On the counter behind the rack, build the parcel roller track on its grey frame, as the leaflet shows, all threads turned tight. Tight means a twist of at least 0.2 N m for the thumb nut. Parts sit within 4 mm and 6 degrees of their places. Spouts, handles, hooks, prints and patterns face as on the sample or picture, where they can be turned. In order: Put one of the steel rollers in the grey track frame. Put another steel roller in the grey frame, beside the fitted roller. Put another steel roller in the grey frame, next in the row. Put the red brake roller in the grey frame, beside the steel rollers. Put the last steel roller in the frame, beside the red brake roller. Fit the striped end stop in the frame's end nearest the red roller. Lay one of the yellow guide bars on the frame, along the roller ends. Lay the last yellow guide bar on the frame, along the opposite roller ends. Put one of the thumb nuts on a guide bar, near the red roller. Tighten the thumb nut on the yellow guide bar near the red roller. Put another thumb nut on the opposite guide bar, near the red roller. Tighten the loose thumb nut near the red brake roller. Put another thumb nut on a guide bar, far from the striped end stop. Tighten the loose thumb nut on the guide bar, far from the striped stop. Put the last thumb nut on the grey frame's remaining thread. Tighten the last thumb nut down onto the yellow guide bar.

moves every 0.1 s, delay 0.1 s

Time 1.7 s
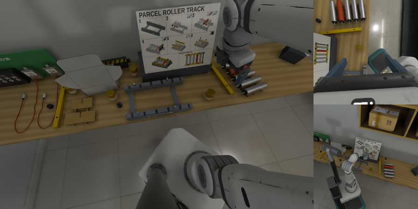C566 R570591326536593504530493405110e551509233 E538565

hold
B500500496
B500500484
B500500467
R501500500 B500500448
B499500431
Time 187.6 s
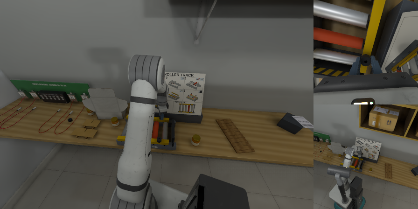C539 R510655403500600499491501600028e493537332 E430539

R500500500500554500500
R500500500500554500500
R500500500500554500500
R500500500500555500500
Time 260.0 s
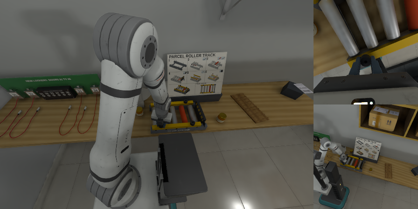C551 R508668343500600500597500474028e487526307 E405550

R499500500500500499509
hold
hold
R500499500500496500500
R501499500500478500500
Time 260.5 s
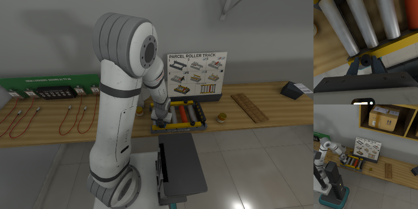C551 R508668343500600500597500474037e487526307 E405550

R501500500500459500500
R500500500499450500500
R500500500499448500500
R499500500500448500500
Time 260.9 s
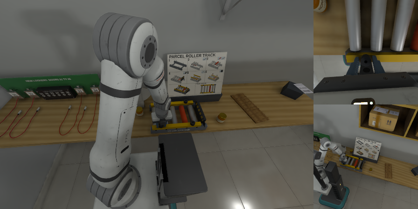C551 R508668343500600499597500525037e487526307 E405550

R499500500500448500500
R500499500500448500500
R500499500500448500500
R500500500500449500500
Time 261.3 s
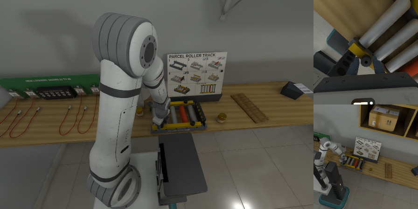C551 R508668343500600499550500587037e486526307 E405550

R500500500499448500500
R500500500499448500500
R500500500500448500500
R500500500500448500500
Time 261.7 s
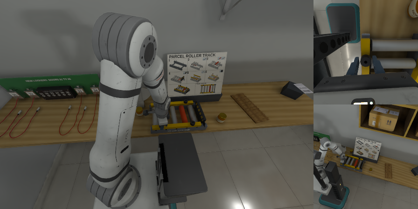C551 R508668343500600499474501597037e486526307 E405550

R500499500499448500500
R500499500499449500500
R500500500500452500500
R500500499500470500500
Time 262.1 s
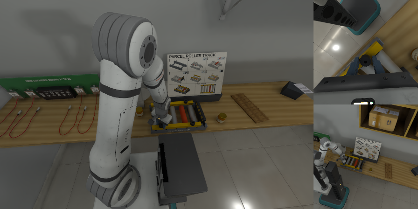C551 R508668343500600499414501550037e486526307 E405550

R500500500500489500500
hold
hold
R500500500500501500487
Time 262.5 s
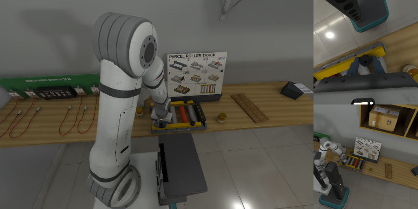C551 R508668343500600500403500525037e487526307 E405550

hold
hold
hold
hold
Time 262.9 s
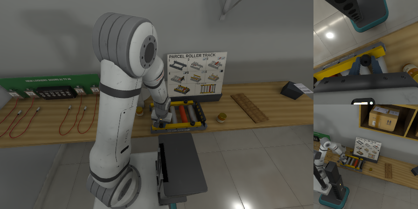C551 R508668343500600500403500526029e487526307 E405550

hold
R499500500500503500495
R499500500500521500500
R499500500500541500500
R499500500500551500500
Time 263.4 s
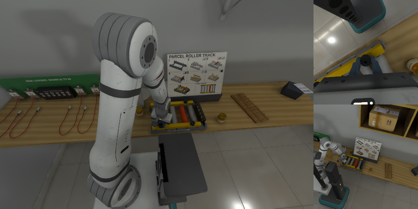C551 R508668343500600500411501546028e486526307 E405550

R499500500500553500500
R499500500500552500500
R499500500501552500500
R499500500501552500500
